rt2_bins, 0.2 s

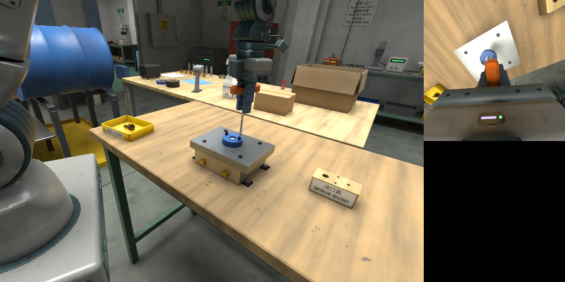R 534 57 184, 0 0 -100, 0 -100 0, 17. Base. Camera 215 -352 342, 43 78 -46, 88 -47 4

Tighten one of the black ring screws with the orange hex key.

0 128 128 128 128 128 218 255 128 128 128
